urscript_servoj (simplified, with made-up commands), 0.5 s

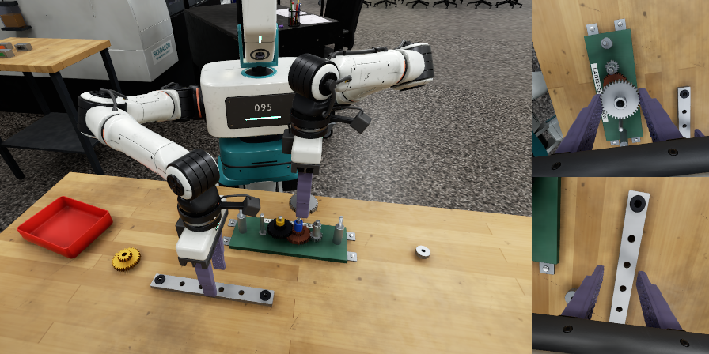R joints 112 23 -108 71 -68 89 -29, 553 -149 38, 0 0 -100, 96 -29 1, 50. L joints 122 14 -98 76 120 -97 -45, 467 46 140, 0 0 -100, 96 -29 0, 55. Torso joints 216. Base. Camera 923 -80 568, -79 8 -61, 12 99 -2
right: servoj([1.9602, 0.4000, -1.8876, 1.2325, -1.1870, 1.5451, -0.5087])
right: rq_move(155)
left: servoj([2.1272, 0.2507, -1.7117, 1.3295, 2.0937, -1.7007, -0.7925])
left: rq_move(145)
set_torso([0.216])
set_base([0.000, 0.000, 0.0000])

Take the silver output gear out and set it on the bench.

right: servoj([2.0709, 0.2968, -1.8168, 1.3507, -1.0920, 1.5958, -0.2790])
right: rq_move(103)
left: servoj([2.0996, 0.4267, -1.7607, 1.2602, 2.0145, -1.7499, -1.0395])
left: rq_move(165)
set_torso([0.215])
set_base([0.000, 0.000, -0.0003])
